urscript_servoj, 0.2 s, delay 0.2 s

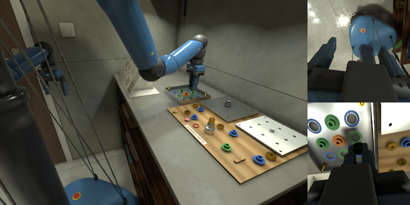R joints 27 22 88 0 -110 21, 507 -438 82, 0 0 -100, -75 -66 1, 17. L joints 15 -30 135 0 -105 -1, 243 260 46, 0 0 -100, 25 -97 0, 94. Torso joints 743. Base. Camera -293 -485 377, 84 29 -46, 33 -94 1
servoj([0.4776, 0.3822, 1.5299, -0.0055, -1.9118, 0.3680]) # right
rq_move(210) # right
servoj([0.2649, -0.5184, 2.3490, -0.0026, -1.8329, -0.0160]) # left
rq_move(0) # left
set_torso([0.743])
set_base([0.000, 0.000, 0.0000])

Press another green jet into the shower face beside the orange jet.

servoj([0.4641, 0.3922, 1.5148, -0.0020, -1.9040, 0.3827]) # right
rq_move(254) # right
servoj([0.2659, -0.5173, 2.3480, -0.0022, -1.8334, -0.0169]) # left
